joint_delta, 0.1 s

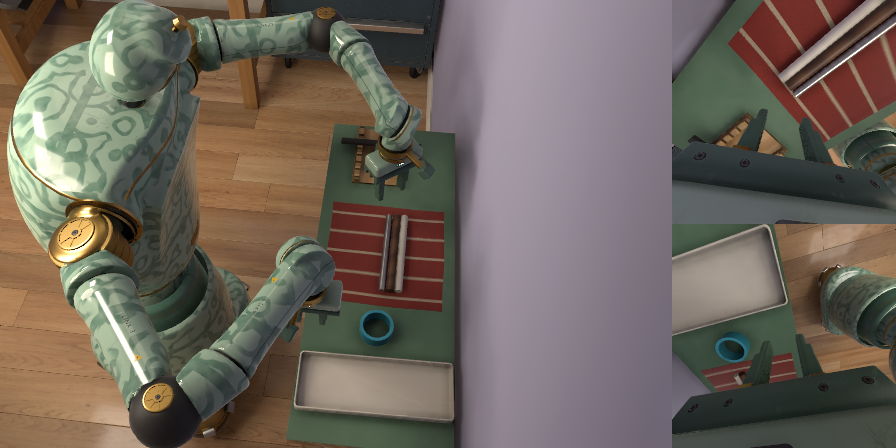R joints 115 56 -100 123 -113 98 -54, 449 -215 106, 0 8 -100, -100 0 0, 33. L joints 102 27 -91 87 122 -107 42, 572 124 71, 0 0 -100, -79 -61 0, 46. Torso joints 203. Base. Camera 556 -717 1133, -7 57 -82, 99 12 0

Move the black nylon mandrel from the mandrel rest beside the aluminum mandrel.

L525588471555515513635498 B500500500
